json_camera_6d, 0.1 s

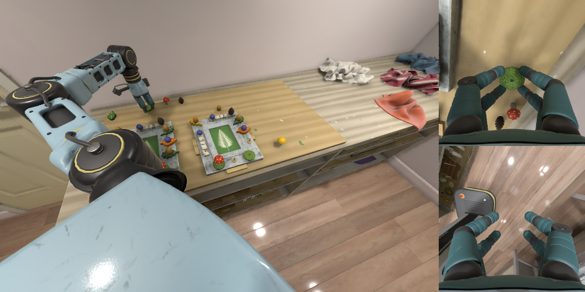R 461 370 190, 0 60 80, 82 46 -35, 40, tips 18 -28 131, 19 28 131, -19 28 131, -19 -28 131. L -345 -188 698, 0 60 80, -65 -61 45, 21, tips 19 19 130, 19 -18 130, -19 -18 130, -19 18 130. Base. Head 46 53. Camera 1344, 0 -60 -80
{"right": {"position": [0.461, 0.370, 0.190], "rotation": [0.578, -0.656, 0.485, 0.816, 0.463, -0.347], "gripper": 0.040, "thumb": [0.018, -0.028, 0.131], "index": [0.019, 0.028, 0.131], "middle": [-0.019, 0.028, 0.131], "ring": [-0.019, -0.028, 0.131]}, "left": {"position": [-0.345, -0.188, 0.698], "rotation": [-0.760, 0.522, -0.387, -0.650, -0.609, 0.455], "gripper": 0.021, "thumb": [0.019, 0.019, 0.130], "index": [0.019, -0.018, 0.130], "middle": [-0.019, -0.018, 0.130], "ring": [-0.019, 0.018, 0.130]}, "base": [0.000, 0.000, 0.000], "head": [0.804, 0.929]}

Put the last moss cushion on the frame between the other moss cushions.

{"right": {"position": [0.461, 0.370, 0.190], "rotation": [0.578, -0.656, 0.485, 0.816, 0.463, -0.346], "gripper": 0.040, "thumb": [0.018, -0.028, 0.131], "index": [0.019, 0.028, 0.131], "middle": [-0.019, 0.028, 0.131], "ring": [-0.019, -0.028, 0.131]}, "left": {"position": [-0.307, -0.183, 0.658], "rotation": [-0.766, 0.516, -0.383, -0.643, -0.613, 0.459], "gripper": 0.006, "thumb": [0.018, 0.013, 0.128], "index": [0.019, -0.008, 0.126], "middle": [-0.019, -0.009, 0.127], "ring": [-0.019, 0.008, 0.126]}, "base": [0.000, 0.000, 0.000], "head": [0.802, 0.929]}
